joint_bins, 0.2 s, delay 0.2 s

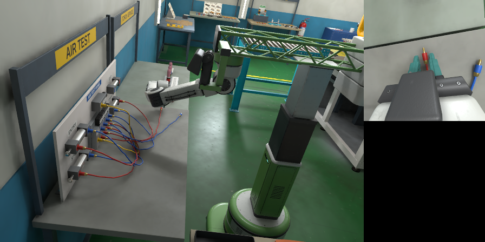R joints 5 64 94 77 -67 -51 5, 659 -503 45, 2 -50 -87, -100 -2 -1, 26. Torso joints 522. Base. Camera 545 1331 953, -2 -87 -49, -99 -4 12

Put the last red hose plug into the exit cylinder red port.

129 126 129 125 128 131 130 71 128 128 128 128
